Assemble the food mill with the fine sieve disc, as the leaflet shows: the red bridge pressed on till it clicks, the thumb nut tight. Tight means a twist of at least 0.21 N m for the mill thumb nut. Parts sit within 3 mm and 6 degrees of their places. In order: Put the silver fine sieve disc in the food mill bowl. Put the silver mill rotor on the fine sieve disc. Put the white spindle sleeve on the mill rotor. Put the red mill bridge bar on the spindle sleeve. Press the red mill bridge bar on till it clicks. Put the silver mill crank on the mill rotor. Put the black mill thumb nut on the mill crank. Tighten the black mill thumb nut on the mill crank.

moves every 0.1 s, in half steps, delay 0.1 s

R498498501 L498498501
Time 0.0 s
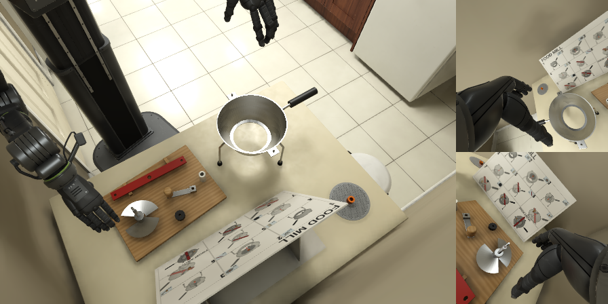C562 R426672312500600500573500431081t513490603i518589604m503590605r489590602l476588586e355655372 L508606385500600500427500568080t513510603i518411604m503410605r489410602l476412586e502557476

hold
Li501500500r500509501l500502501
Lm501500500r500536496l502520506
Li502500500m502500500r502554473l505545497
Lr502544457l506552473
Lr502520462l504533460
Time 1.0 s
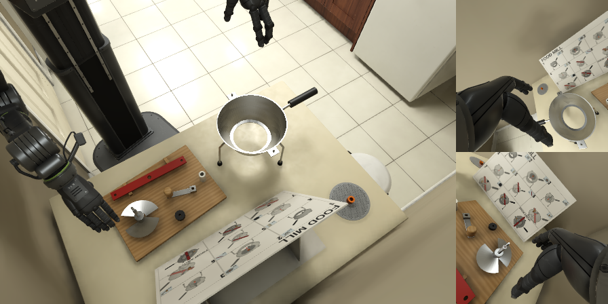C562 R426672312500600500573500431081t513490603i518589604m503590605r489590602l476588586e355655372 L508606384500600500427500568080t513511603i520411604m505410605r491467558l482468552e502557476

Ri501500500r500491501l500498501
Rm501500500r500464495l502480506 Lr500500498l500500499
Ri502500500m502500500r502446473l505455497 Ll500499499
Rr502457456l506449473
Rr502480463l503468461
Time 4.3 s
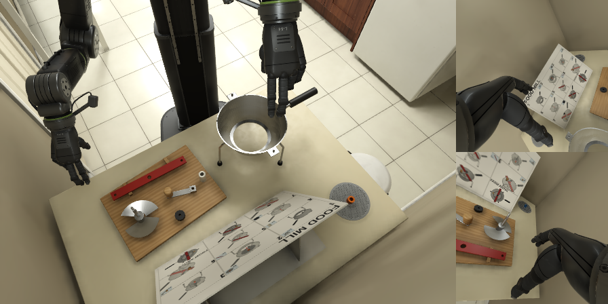C562 R409672340500600500514500401081t513489603i520589604m505590605r492534556l482533550e392655431 L519606345500600500485500599080t513511603i520411604m505410605r491467556l482467550e572557421

hold
hold
hold
R499506502e501506498 L499506502e499508498
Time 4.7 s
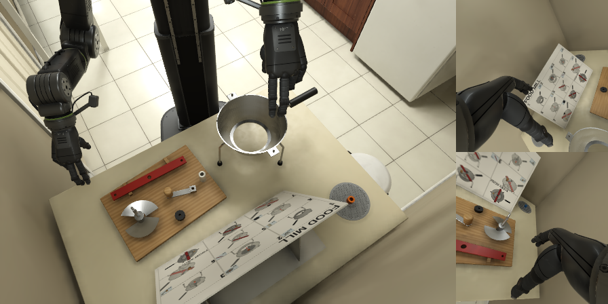C562 R410672340500600500514500401081t513489603i520589604m505590605r492534556l482533550e392655431 L519606345500600500485500599080t513511603i520411604m505410605r491467556l482467550e572557421

R499520502e501520498 L499520502e499522498
R499538502e501538498 L499540502e499540498
R499556502e502552501 L499556502e499554498
R499566502e502558501 L499566502e499562496
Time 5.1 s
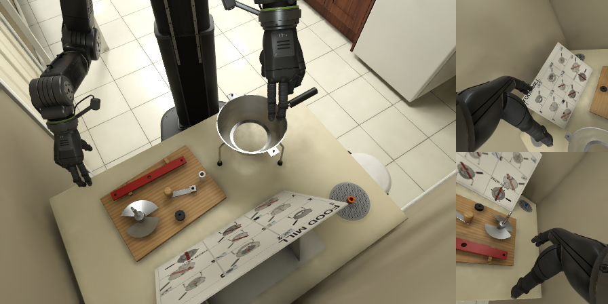C562 R410676340500600500514500401081t513489603i520589604m505590605r492534556l482533550e392657431 L519610345500600500485500599080t513511603i520411604m505410605r491467556l482467550e572559421

R499566502e502558501 L499566502e499562498
R499562502e500558500 L499560504e501560498
R499556502e501556498 L499556504e499558498
R499554502e501556498 L499552504e499556498
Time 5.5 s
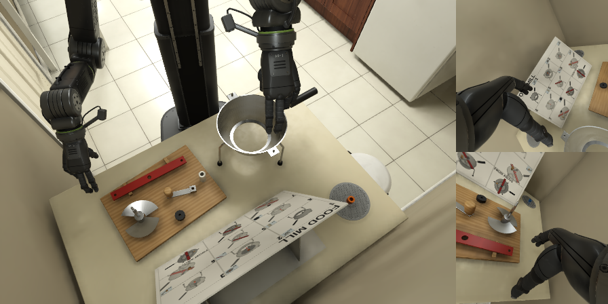C562 R410686340500600500514500401081t513489603i520589604m505590605r492534556l482533550e392666432 L519621345500600500485500599080t513511603i520411604m505410605r491467556l482467550e572569420

R499544502e500554494 L499544502e498552499
R499530502e500542492 L499530502e498540499
hold
hold
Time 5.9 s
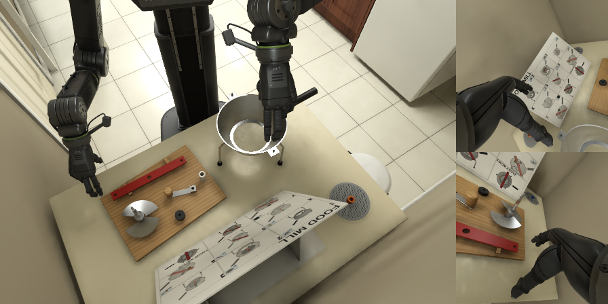C562 R410693340500600500514500401081t513489603i520589604m505590605r492534556l482533550e392675431 L519627345500600500485500599080t513511603i520411604m505410605r491467556l482467550e572577421

hold
hold
R517484505500494500500t500504501i500493501m500496500e478492490
R537466510500490500500t500510501i500487501m500490500e434474477
R562442517498482499500t500511501i500486501m500488500e387446452
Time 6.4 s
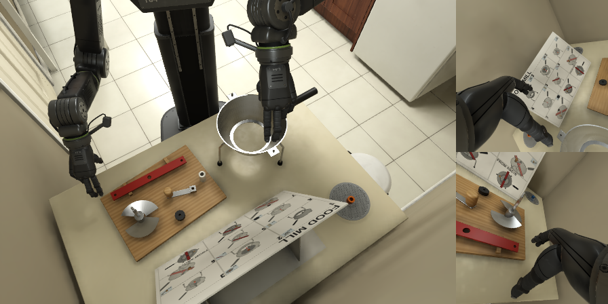C562 R410693340500600500515500401081t513490603i520587605m505589605r492534556l482533550e391676431 L519628345500600500485500599080t513511603i520411604m505410605r491467556l482467550e572578421

R580428525500476500500t500513500i500489500m500488500e365418427
R591420530501472498500t500512500i500489500m500488500e375396407
R597416533502470499500t500512500i500490500m500488500e401384395
R597414533502470499500t500506500i500496500m500493500e431380391
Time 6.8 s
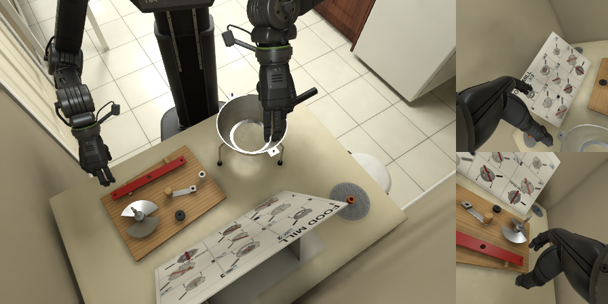C562 R424681343499600499528499404050t513507605i520569606m505572605r492534556l482533550e370661417 L519628345500600500485500599080t513511603i520411604m505410605r491467556l482467550e572578421

R599414534502470499500t500504500i500497500m500495500e458382391
R597412533502470499500t500503500m500497500e482386393
R597412533502470499500t500503500i500497500e502390397
R597410533502470499500t501516497i499491498m500492498r500500498l500500498e521394402
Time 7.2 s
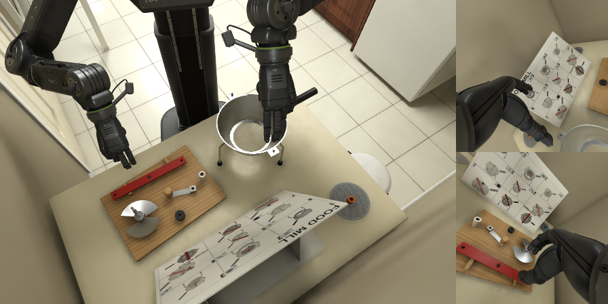C562 R437669347499600499541499409040t513512605i520565606m505565605r492534556l482533550e365648404 L519628345500600500485500599080t513511603i520411604m505410605r491467556l482467550e572578421

R599410532502470499500t500502500i500499500m500499500r500499500l501500500e534398408
R601408532502470499500t500498500i500502500r500500501l501500500e547402415
R602408531501470498500r500500501l500500501e555400422
R600408530501470498500e561394430
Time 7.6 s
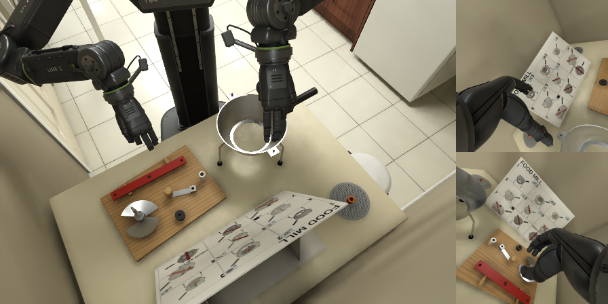C562 R453656351499600500555500417031t513518604i520562605m505562605r492533555l483533550e369632389 L519628345500600500485500599080t513511603i520411604m505410605r491467556l482467550e572578421

R596412529501470498500e558390440
R584422526501474498500e559398452
R566438523501480498500e545414467
R543458516500486500500
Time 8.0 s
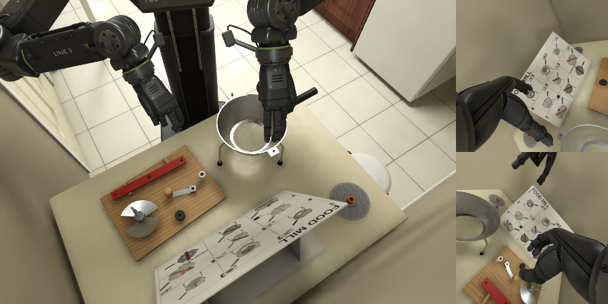C562 R468642356500600500568500426036t513515604i520563605m505563605r492534556l482533550e379616379 L519628345500600500485500599080t513511603i520411604m505410605r491467556l482467550e572578421

hold
hold
hold
hold
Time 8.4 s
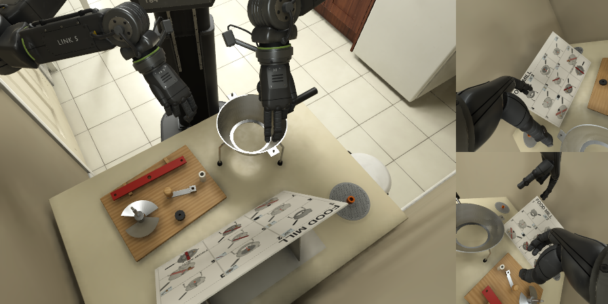C562 R474637357500600500572500431036t513515604i520563605m505563605r492534556l482533550e383608377 L519628345500600500485500599080t513511603i520411604m505410605r491467556l482467550e572578421

hold
R499498502
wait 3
R498498501 L517518499t500495501i500508501m500506500
Re496490501 L537538494t500489501i500514501m500511500
L566566487t500489501i500514501m500512500
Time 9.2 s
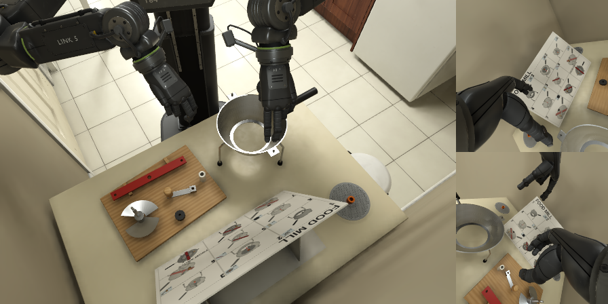C562 R474637357500600500572500431036t513515604i520563605m505563605r492534556l482533550e383608377 L520628345500600500485500599080t513510604i520413605m505412605r491467556l482467550e572579421

L585584484t500488500i500511500m500512500
R499498502 L599598482500502500500t500488500i500511500m500512500
L603602481t500488500i500510500m500512500
L603604481i500503500m500509500
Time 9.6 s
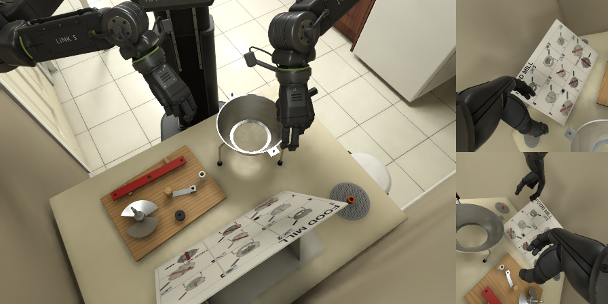C562 R474637357500600500572500431036t513515604i520563605m505563605r492534556l482533550e382607377 L531640342500600501486499599053t513495605i520430606m505427605r491467556l482467550e576585424

L603604481t500492499i500503499m500503499r500499499
L603604481t499500500i500503500m500502500e510546507
L605606482t500497500i500504500m500503500e504542499
L605606482498502499500t500494500i500503500m500504500e501540496
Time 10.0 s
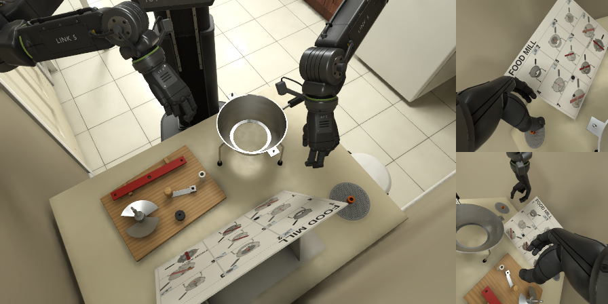C562 R474637357500600500572500431036t513515604i520563605m505563605r492534556l482533550e382607377 L548657339499600501487499599036t513485604i520436605m505435605r492466555l482467550e580594427

L605604480t502481496i499508498m500509498r500500498l501500498
L603604479t500499500i500501500m500501500r500500501l501500500
L603602479r500500501
L603602479
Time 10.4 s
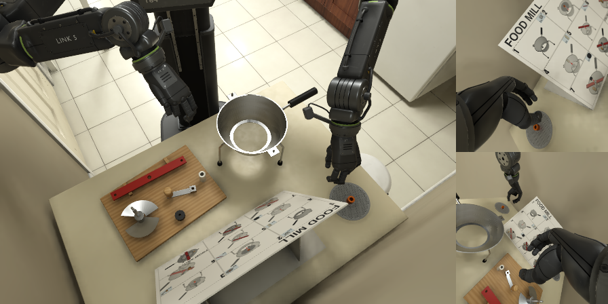C562 R474637357500600500572500431036t513515604i520563605m505563605r492534556l482533550e382607377 L564674336499600501488499599019t514474603i519443604m505442604r492466554l482467549e580600426

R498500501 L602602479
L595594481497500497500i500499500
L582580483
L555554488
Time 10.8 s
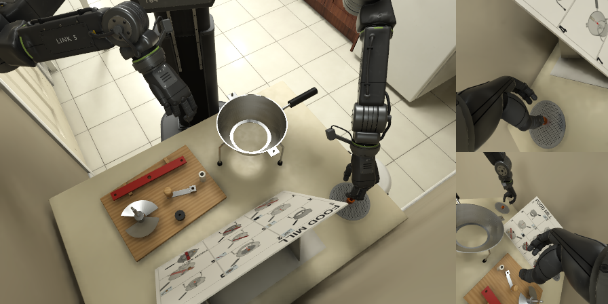C562 R474637357500600500572500431036t513515604i520563605m505563605r492534556l482533550e382607377 L581690332499600501488499599030t512482604i520439605m505439605r492466556l483467550e577611421

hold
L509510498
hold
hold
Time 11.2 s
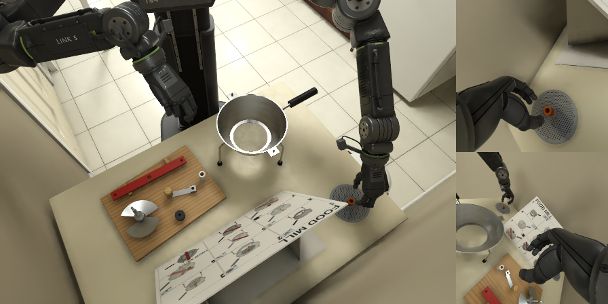C562 R474637357500600500572500431036t513515604i520563605m505563605r492534556l482533550e382607377 L588697330500600500488500599031t512483604i520439605m505439605r492466556l483467550e573619419

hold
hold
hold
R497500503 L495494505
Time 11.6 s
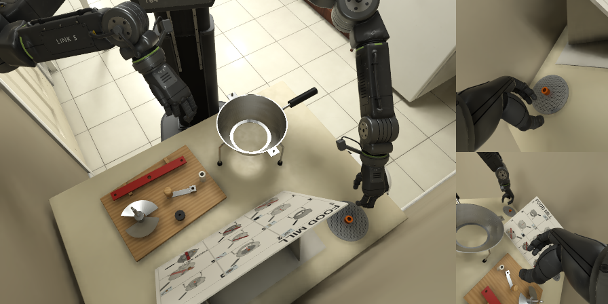C562 R474637357500600500572500431036t513515604i520563605m505563605r492534556l482533550e382607377 L588697330500600500488500599031t512483604i520439605m505439605r492466556l483467550e573619419

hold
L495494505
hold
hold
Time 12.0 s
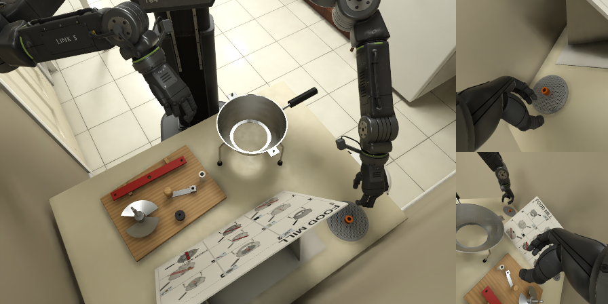C562 R474637357500600500572500431036t513515604i520563605m505563605r492534556l482533550e382607377 L588697331500600500488500599031t512483604i520439605m505439605r492466556l483467550e574618419

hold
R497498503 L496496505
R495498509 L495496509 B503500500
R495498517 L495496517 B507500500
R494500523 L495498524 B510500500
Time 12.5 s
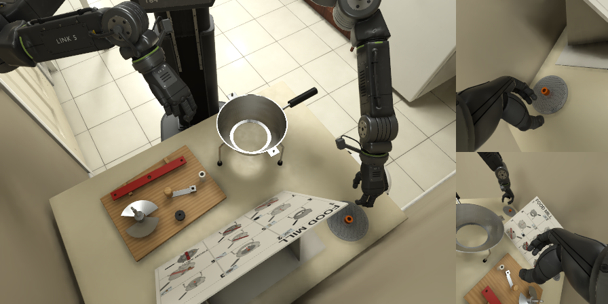C562 R474637357500600500572500431036t513515604i520563605m505563605r492534556l482533550e382607377 L588697331500600500488500599031t512483604i520439605m505439605r492466556l483467550e574618419

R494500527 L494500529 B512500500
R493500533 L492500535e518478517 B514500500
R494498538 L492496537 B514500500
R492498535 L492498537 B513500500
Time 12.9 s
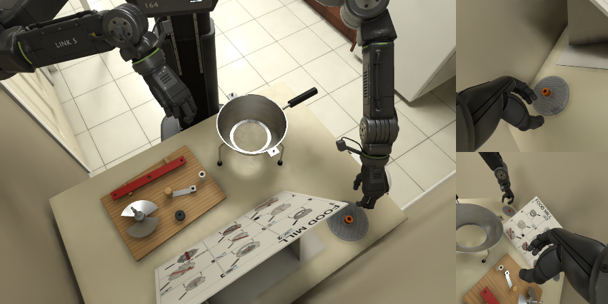C562 R474637356500600500572500431036t513515604i520563605m505563605r492534556l482533550e382607372 L588697330500600500488500599031t512483604i520439605m505439605r492466556l483467550e577615417

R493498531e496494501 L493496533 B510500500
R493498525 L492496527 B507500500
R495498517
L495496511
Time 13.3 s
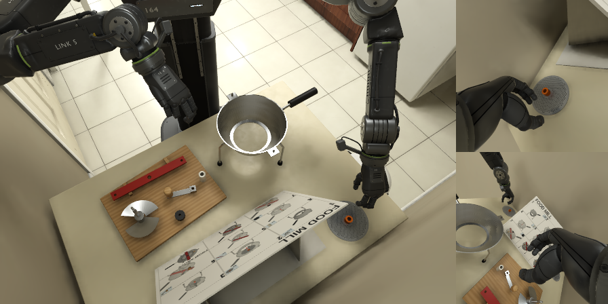C562 R474637357500600500572500431036t513515604i520563605m505563605r492534556l482533550e382607368 L588697330500600500488500599031t512483604i520439605m505439605r492466556l483467550e581612416

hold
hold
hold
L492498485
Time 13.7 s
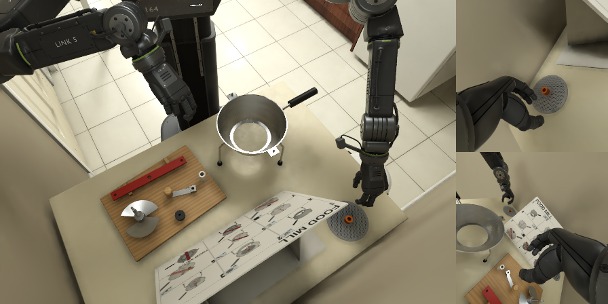C562 R474637358500600500572500431036t513515604i520563605m505563605r492534556l482533550e382606368 L588697331500600500488500599031t512483604i520439605m505439605r492466556l483467550e581612417

L488498468
L482500447
L479500434
L478500431
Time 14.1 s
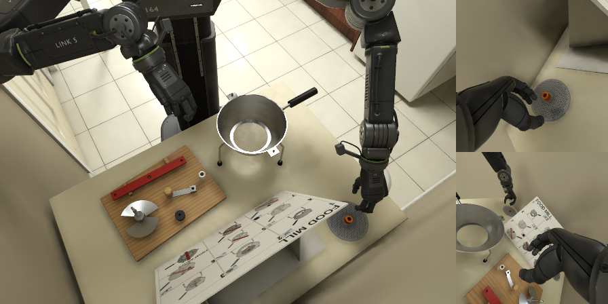C562 R474637358500600500572500431036t513515604i520563605m505563605r492534556l482533550e382606368 L586697326500600500488500599031t512483604i520439605m505439605r492466556l483467550e579614413

L479500442
L486498463
L491498481
hold
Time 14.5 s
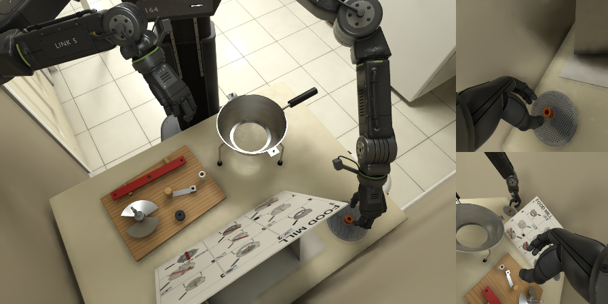C562 R474637357500600500572500431036t513515604i520563605m505563605r492534556l482533550e382606368 L584697316500600500488500599031t512483604i520439605m505439605r492466556l483467550e571619405

hold
hold
hold
L499512504
L499528504
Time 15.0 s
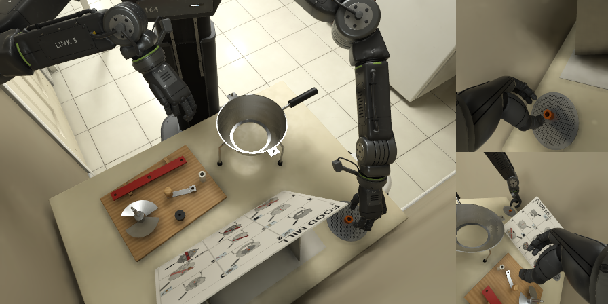C562 R474637357500600500572500431036t513515604i520563605m505563605r492534556l482533550e382606368 L584698316500600500488500599031t512483604i520439605m505439605r492466556l483467550e571619405

L499546504500502500500
L499556504
L499554504
L497542503
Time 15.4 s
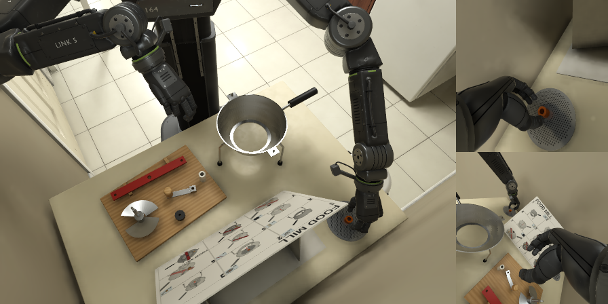C562 R474637357500600500572500431036t513515604i520563605m505563605r492534556l482533550e382606368 L584705316500600500489500599031t512483604i520439605m505439605r492466556l483467550e568624403

L497524503
L497510503
hold
hold
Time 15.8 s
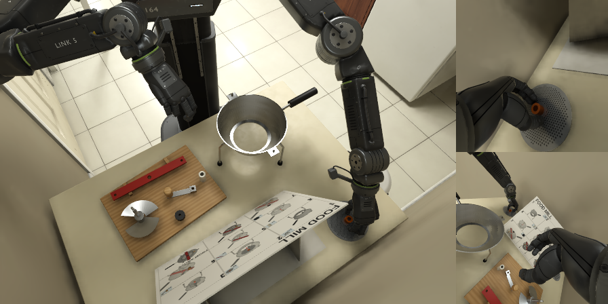C562 R474637357500600500572500431036t513515604i520563605m505563605r492534556l482533550e382606368 L584709316500600500489500599031t512483604i520439605m505439605r492466556l483467550e564630402

hold
Lt500497500i500503500m500502500
Lt500495500i500505500m500505500
Lt500495500i500505500
Lt500496500i500505500m500505500
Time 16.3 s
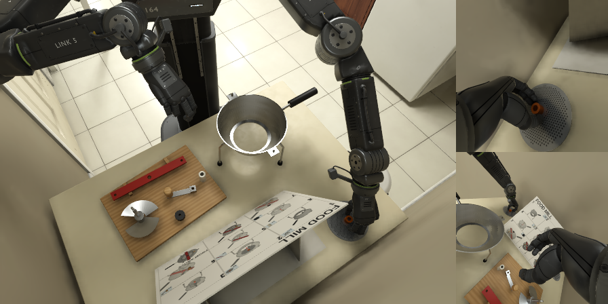C562 R474637357500600500572500431036t513515604i520563605m505563605r492534556l482533550e382606368 L584709316500600500489500599024t513479604i520442605m505442605r492466556l483467550e564630402

Lt500496500i500505500m500505500
Lt500496500i500505500m500505500
Lt500496500i500505500m500505500
Lt500501500i500501500m500505500
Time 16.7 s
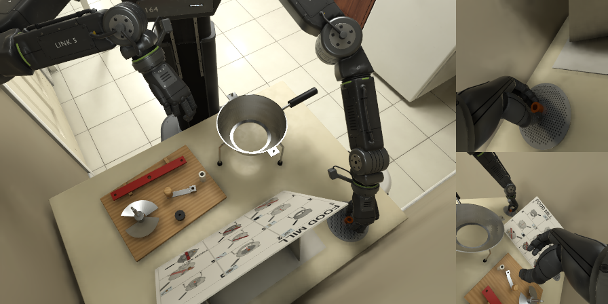C562 R474637357500600500572500431036t513515604i520563605m505563605r492534556l482533550e382606368 L584709316500600500489500599015t513476605i520447606m505448605r492466556l483467550e564630402

Lt500501500m500505500
Lm500505500
Lt500495499i500503499m500500499
Lt501492498i500504499m500500499r500500498l500500499
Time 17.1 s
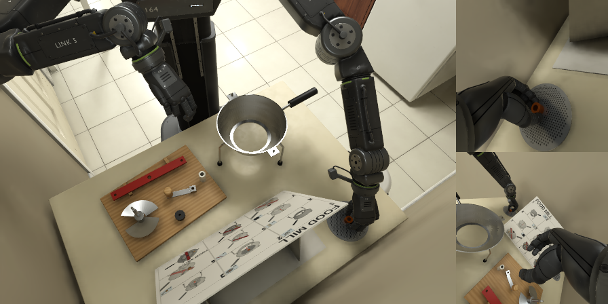C562 R474637357500600500572500431036t513515604i520563605m505563605r492534556l482533550e382606368 L584709316500600500489500599014t513477605i520448606m505452606r492466556l483467550e564630402

L497494503l500500498
L495476505500502500500m500502499r500500497
L491454510500508500500i499505499m500503499l500500498
L478426525500520500500t500493499r500500498l500500498e559432535
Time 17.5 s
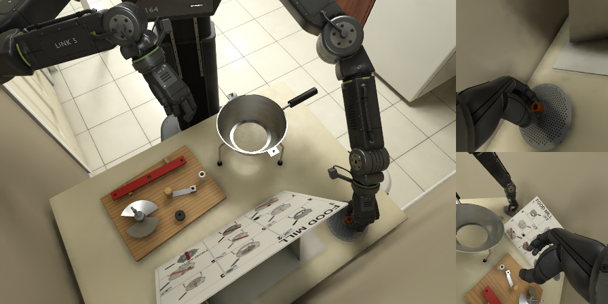C562 R474637357500600500572500431036t513515604i520563605m505563605r492534556l482533550e382606368 L584708316500600500489500599012t513475604i521448606m505451605r492466553l482467548e565629402

L464406546500532500500r500500498e575414552
L448400568500540500500t501492498i499505498r500500498l500500498
L435402584500544500500t501491497i499506498m500503498r500500498
L427406592501546502500t501490497r500500498l500499498
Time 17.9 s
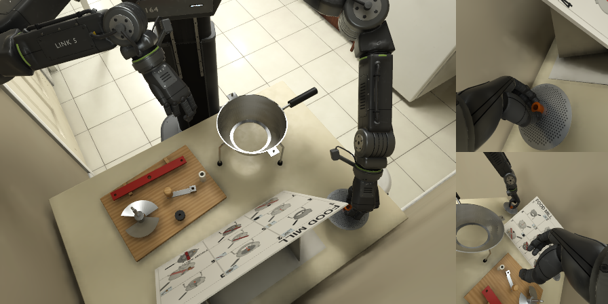C562 R474637357500600500572500431036t513515604i520563605m505563605r492534556l482533550e382606368 L579695322501600499505501600012t512475605i520449606m505452605r492466551l482467546e575617410

L422406592501548502500r500500498
L420410594501548502500t502491498r500499498l500499498
L418412593502548501500
L414416592502548501500
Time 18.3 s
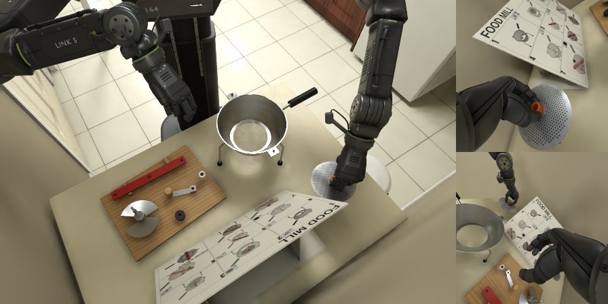C562 R474637357500600500572500431036t513515604i520563605m505563605r492534556l482533550e382606368 L567681336501600499530501595012t512475604i521449606m506452605r492466548l482466544e585608424

L410422591502548501500
L404430589502548501500m499503499r500499499
L398438590501550502500
L391450586501550502500e508488529
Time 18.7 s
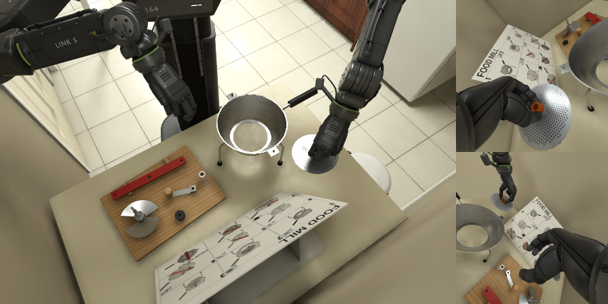C562 R474637357500600500572500431036t513515604i520563605m505563605r492534556l482533550e382606368 L554669350501600499553500585012t513475604i521449606m505452605r492465548l482465543e589604436

L383460584501548502500e504490514
L378474578502548501500e499492496
L373486575502548501500e495496480
L372496570502548501500e493498465
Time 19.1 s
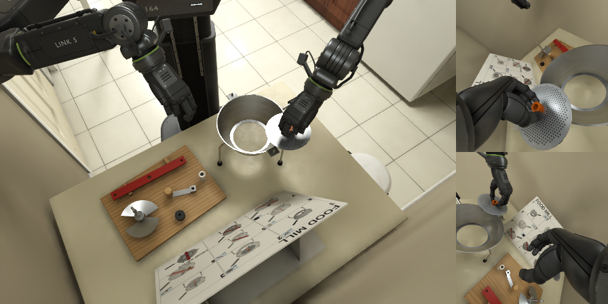C562 R474637357500600500572500431036t513515604i520563605m505563605r492534556l482533550e382606368 L536663363501600499573500569011t513475604i521449606m505452605r492464547l482465543e590603440

L378502565502546501500e489498457
L402518552502538501500e490502456
L431528537502528501500e489506457
L461526520e493506473
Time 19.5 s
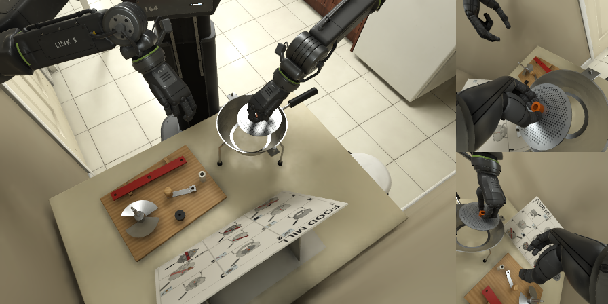C562 R473637357500600500572500431036t513515604i520563605m505563605r492534556l482533550e382606368 L518664372501600500587500550011t513475604i521449606m505452605r492464547l482465543e589603435

L482516512e496504484
L492506506
L497500503499502502500i498507498l500499500
L497500503
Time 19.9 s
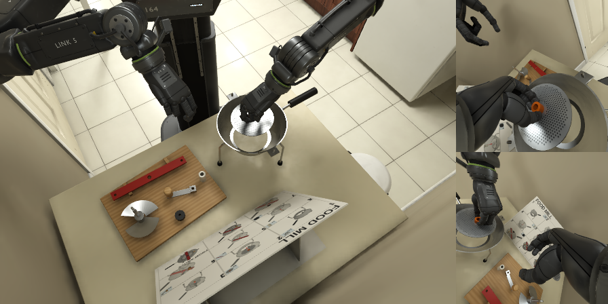C562 R474637357500600500572500431036t513515604i520563605m505563605r492534556l482533550e382606368 L515667374500600500589500546011t513475604i521449606m505452605r492464547l482465543e588603432

hold
hold
L500510500503500503500
L502522499508500508500m500502500
